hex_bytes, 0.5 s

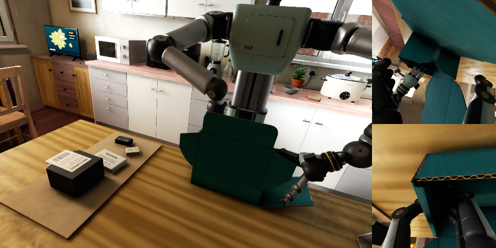R 97 459 610, -18 95 -25, 92 8 -37, 3, tips 0 -12 142, 23 9 143, 0 9 144, -23 9 144. L 340 403 511, -76 60 24, -9 27 -96, 126, tips 0 91 135, 23 -88 138, 0 -88 138, -23 -88 138. Base. Camera 1313, 4 43 90, 100 -9 0

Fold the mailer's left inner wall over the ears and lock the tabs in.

800800800800800800FFF8008008008008008008008008008008008008C68466BF7A57BD4F300080077C84880085E84480088084D800863842800800800
